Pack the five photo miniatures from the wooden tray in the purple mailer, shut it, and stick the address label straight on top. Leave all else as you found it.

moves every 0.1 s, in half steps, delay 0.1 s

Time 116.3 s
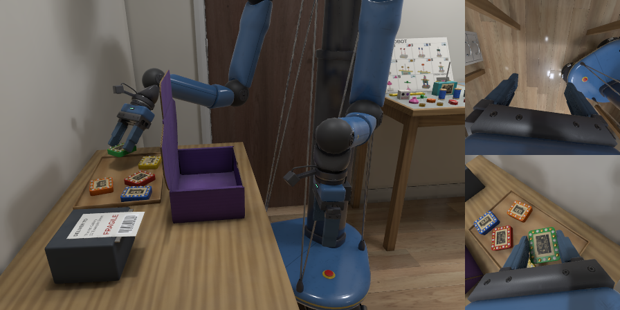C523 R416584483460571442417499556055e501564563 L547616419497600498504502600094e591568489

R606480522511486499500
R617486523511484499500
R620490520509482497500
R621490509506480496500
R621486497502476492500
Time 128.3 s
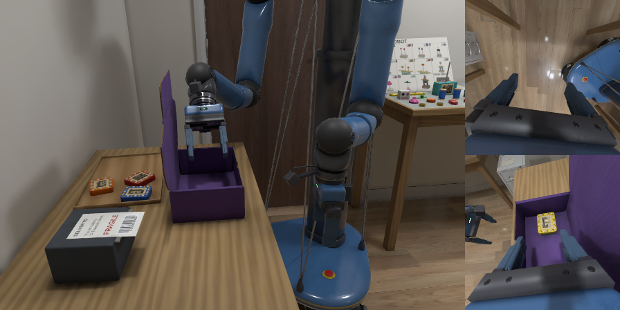C523 R481575448511570429401502487070e511565557 L548616420497600498504502600094e591568489

R494492618500492494500
R487496618502494494500
R477502617502498494500
R463508610502500494500
R437516591504504495500
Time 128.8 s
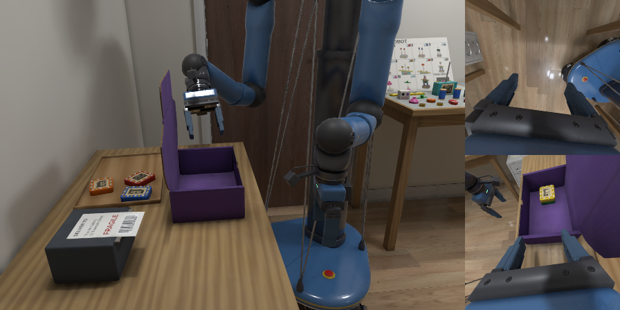C523 R478574478517569430402507483073e517568572 L548616420497600498504502600094e591568488

R413522567504506495504
R396524530503508499500
R386524495499508504500
R394518457495508509500
R409510429494508511500
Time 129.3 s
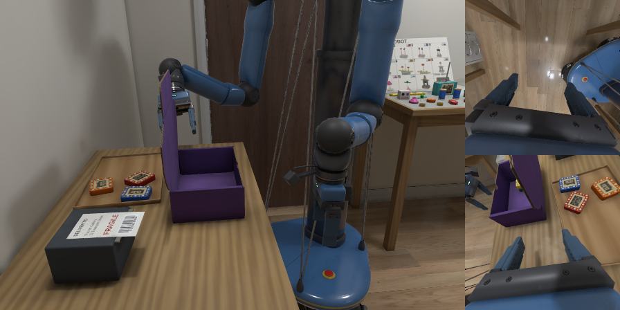C523 R451580490514569429401508489077e506566568 L548616420497600498504502600094e591568489

R434504403493506510500
R456498389493506508503
R471494381494508504500
R482496379495508503500
R491502379495508503500
